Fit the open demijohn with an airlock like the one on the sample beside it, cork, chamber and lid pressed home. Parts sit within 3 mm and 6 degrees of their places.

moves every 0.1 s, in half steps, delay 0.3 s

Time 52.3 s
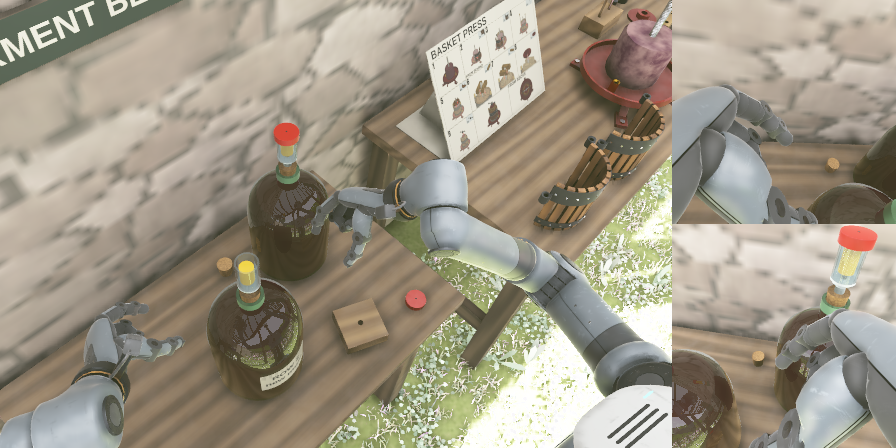C555 R515698379464587466444509583043t517506624i527586625m506544575r487540567e614716372 L448689336549569553580487442041t516493624i527415625m506456575r487460567e463695219

R568582527498514503500t500498500i500499500m500500501r500500501
R568584527496514502500t500501500i500501500m500500501r500500501
R569584526497516501500
R570582524499516502500t500501500i500501500
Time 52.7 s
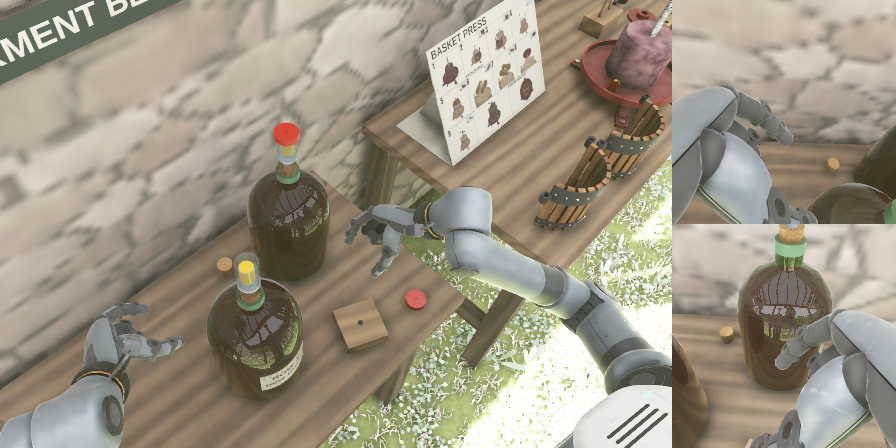C555 R529716385459586469453509588041t517507623i527585625m506544574r487540566e633728364 L448689336549569553580487442041t516493624i527415625m506456575r487460567e463695219

R572582521500516504500
R573580519498518503500
R574576515498518503500
R572574511498518503500
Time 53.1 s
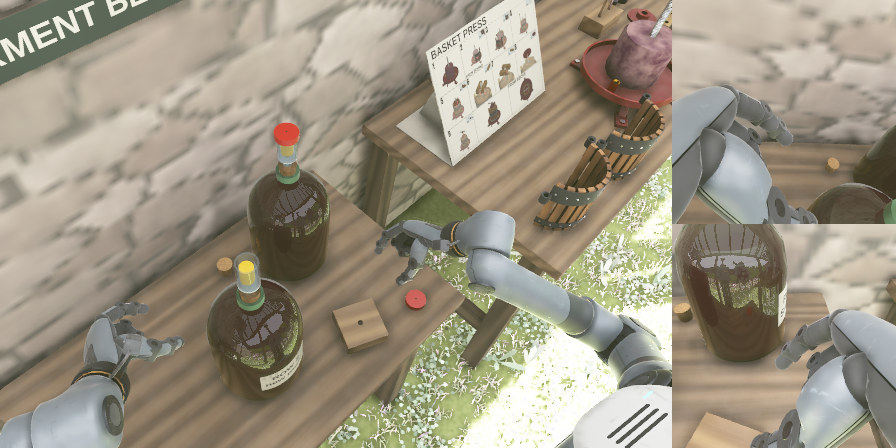C555 R545735391453584473463510593041t517507624i527585625m506544575r487540567e651736350 L448689336549569553580487442041t516493624i527415625m506456575r487460567e463695219

R564560508499516502500
R552548505499514502500
R537534502499510502500
R523520501500506500500
